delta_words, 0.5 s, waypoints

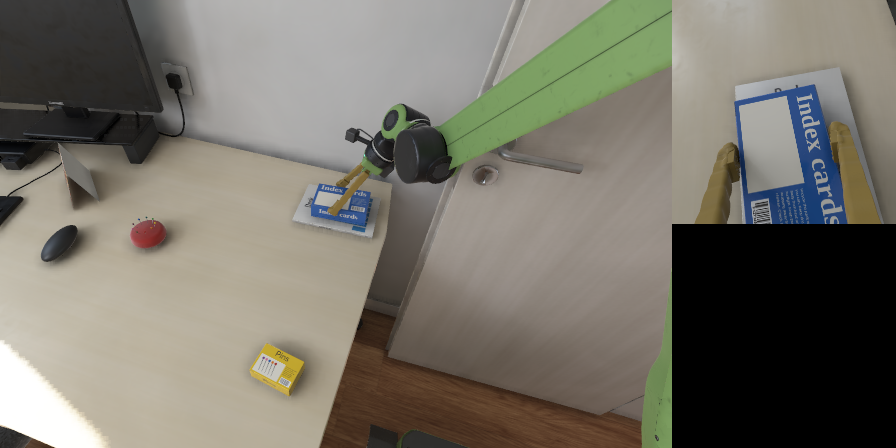R 35 572 648, -50 86 10, 20 0 98, 89. Camera 1373, 4 72 69, 100 -5 0

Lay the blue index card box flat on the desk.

R left 53 up 26 near 68 ccw 8 close 9
